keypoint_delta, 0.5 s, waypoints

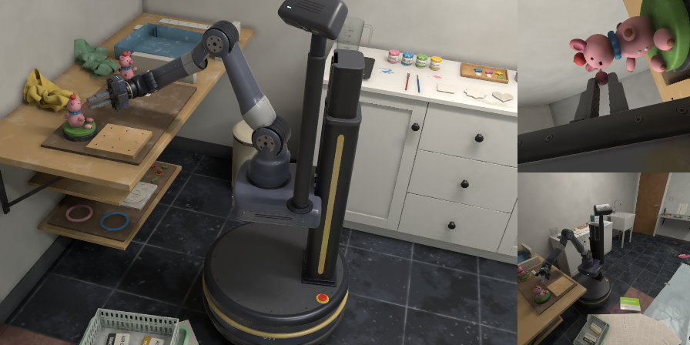R -508 967 1743, -79 9 -61, 9 100 2, 15. Base. Camera 1095, 3 57 82, 100 -5 0

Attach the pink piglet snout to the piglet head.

R487506496499499503498490501 B500500500
